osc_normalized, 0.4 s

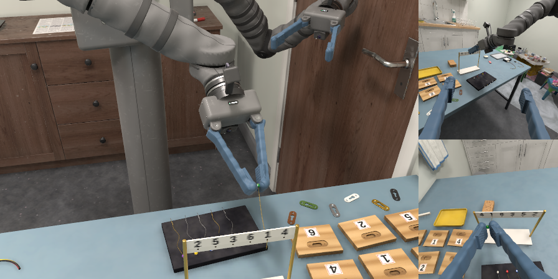R 689 76 981, 82 1 -57, 2 -100 0, 4. L 351 346 1065, 57 -78 -26, -80 -60 1, 124. Camera 1124 -150 1379, -80 27 -54, 33 95 -1

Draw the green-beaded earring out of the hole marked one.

[-0.011, 0.004, -0.011, 0.000, 0.000, 0.000, 0.98, 0.000, 0.000, 0.000, 0.000, 0.000, 0.000, -1.00]
